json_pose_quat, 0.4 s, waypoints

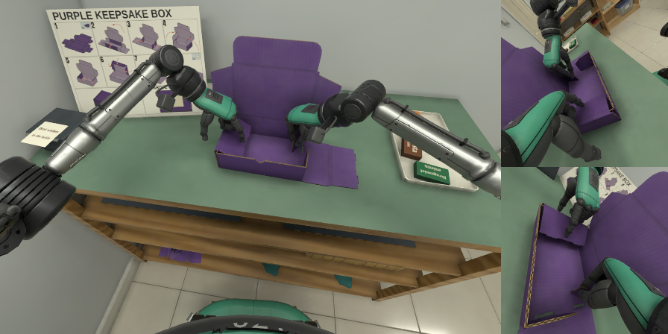R 536 -96 47, 10 -1 -99, 69 72 6, 0, tips 13 42 124, 17 53 126, 6 45 62, -10 43 56, -22 42 50. L 534 98 56, -1 2 -100, -2 100 2, 60, tips 14 4 124, 17 -97 126, 7 -44 68, -10 -41 61, -21 -40 55. Base. Head 3 47. Camera 119 4 470, 61 3 -79, 5 -100 0
{"right": {"position": [0.536, -0.096, 0.047], "rotation": [0.049, 0.372, 0.927, 0.012], "gripper": 0.000, "thumb": [0.013, 0.042, 0.124], "index": [0.017, 0.053, 0.126], "middle": [0.006, 0.045, 0.062], "ring": [-0.010, 0.043, 0.056], "little": [-0.022, 0.042, 0.050]}, "left": {"position": [0.534, 0.098, 0.056], "rotation": [0.003, 0.011, -1.000, -0.011], "gripper": 0.060, "thumb": [0.014, 0.004, 0.124], "index": [0.017, -0.097, 0.126], "middle": [0.007, -0.044, 0.068], "ring": [-0.010, -0.041, 0.061], "little": [-0.021, -0.040, 0.055]}, "base": [0.000, 0.000, 0.000], "head": [0.050, 0.822]}

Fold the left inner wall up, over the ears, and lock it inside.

{"right": {"position": [0.537, -0.096, 0.045], "rotation": [0.048, 0.372, 0.927, 0.011], "thumb": [0.018, 0.071, 0.110], "index": [0.023, 0.021, 0.109], "little": [-0.021, 0.041, 0.051]}, "left": {"position": [0.545, 0.104, 0.055], "rotation": [0.002, -0.034, -0.999, -0.006], "gripper": 0.047, "thumb": [0.015, -0.010, 0.124], "index": [0.015, -0.099, 0.125], "middle": [0.007, -0.044, 0.075], "ring": [-0.010, -0.040, 0.066], "little": [-0.021, -0.039, 0.059]}, "head": [0.052, 0.822]}
